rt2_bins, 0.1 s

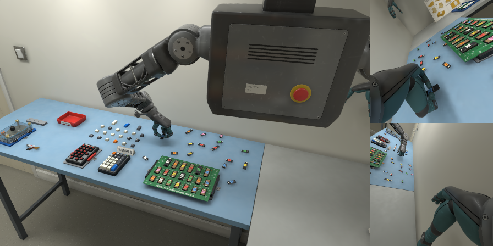R 353 -381 308, 1 0 -100, 64 77 0, 96, tips 15 -12 123, 21 106 124, 4 106 125, -13 107 122. L 350 434 32, 0 1 -100, -2 100 1, 4, tips 17 -33 106, 18 -60 108, 7 -43 68, -10 -41 61. Base. Camera -721 81 803, 83 19 -52, 23 -97 1

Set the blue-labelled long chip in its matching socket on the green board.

0 128 128 128 128 128 128 0 128 128 128 128 128 128 128 128 128 128 128 128 117 112 131 128 128 125 254 128 128 128 129 128 128 128 128 128 128 128 128 128 128 128
